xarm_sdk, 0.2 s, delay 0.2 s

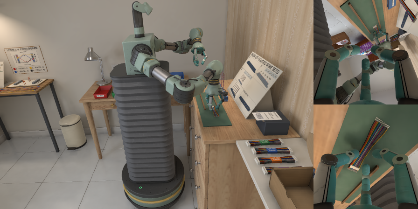R 450 -271 981, 0 0 -100, -100 -4 0, 31, tips 0 -24 147, 20 12 147, -20 12 147. L 407 43 1162, 0 -70 -71, 100 1 0, 26, tips 0 21 147, 18 -11 146, -18 -11 147. Base. Camera 228 -1411 1588, -9 89 -45, 99 5 -9
right.set_servo_cartesian([450.1, -271.3, 981.1, -179.8, -0.1, -87.7])
right.set_gripper_position(187)
right.move_thumb(0.0, -23.6, 146.5)
right.move_index(20.3, 12.0, 146.6)
right.move_middle(-20.5, 12.1, 146.5)
left.set_servo_cartesian([406.5, 42.6, 1162.3, -179.8, 44.8, 90.6])
left.set_gripper_position(157)
left.move_thumb(0.0, 20.9, 146.9)
left.move_index(18.3, -10.9, 146.5)
left.move_middle(-18.2, -10.9, 146.8)
base.move(0.0, 0.0, 0.0)

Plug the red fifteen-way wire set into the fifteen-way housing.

right.set_servo_cartesian([449.8, -270.8, 970.6, -179.7, -0.1, -87.7])
right.move_thumb(0.0, -23.5, 146.5)
right.move_index(20.3, 12.1, 146.6)
right.move_middle(-20.5, 12.3, 146.5)
left.set_servo_cartesian([406.5, 42.7, 1162.3, -179.7, 44.8, 90.7])
left.set_gripper_position(156)
left.move_thumb(0.0, 20.9, 146.1)
left.move_index(18.5, -10.9, 146.5)
left.move_middle(-18.1, -10.8, 146.9)
